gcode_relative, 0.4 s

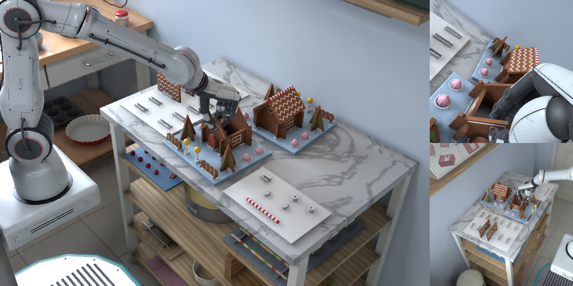R 561 -200 111, 2 -1 -100, 100 -7 2, 4, tips 21 53 177, 34 77 178, 9 78 178, -14 60 80, -31 60 72. Base. Camera -324 -1167 1031, 54 59 -61, 74 -67 1

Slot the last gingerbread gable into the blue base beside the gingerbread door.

G91 G1 X0.0 Y0.0 Z0.0 A0.0 B0.0 C0.0 S14.7
M100 (thumb) -0.2 -7.1 0.2
M100 (index) 0.1 8.1 0.0
M100 (middle) 0.1 6.7 0.0
M100 (ring) 0.3 0.3 1.9
M100 (little) -0.7 -0.3 1.3
